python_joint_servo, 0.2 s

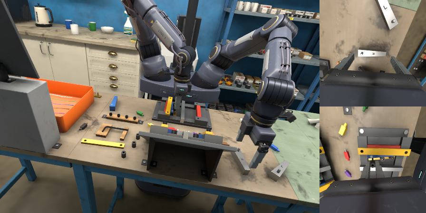R joints -12 43 27 109 -45 53 -27, 379 -3 70, 0 0 -100, -99 -11 0, 15. L joints 10 51 14 66 -34 67 -69, 601 245 69, 0 0 -100, 99 12 0, 110. Torso joints 580. Base. Camera 1085 -26 487, -85 -6 -52, -14 99 10
right.servo_j([-0.216, 0.754, 0.473, 1.905, -0.784, 0.931, -0.475])
right.gripper.move(0.015)
left.servo_j([0.168, 0.894, 0.249, 1.158, -0.591, 1.172, -1.206])
left.gripper.move(0.110)
torso.move(0.580)
base.move(0.000, 0.000, 0.000)

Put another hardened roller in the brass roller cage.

right.servo_j([-0.220, 0.763, 0.465, 1.906, -0.791, 0.922, -0.464])
right.gripper.move(0.000)
left.servo_j([0.168, 0.893, 0.249, 1.159, -0.591, 1.171, -1.206])
